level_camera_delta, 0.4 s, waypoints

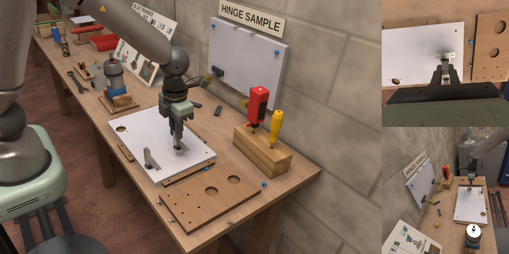R -36 518 688, 1 100 1, 56 0 -83, 17. Camera 624, 1 58 81, 100 -1 0

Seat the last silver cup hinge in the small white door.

R377501579500500501483
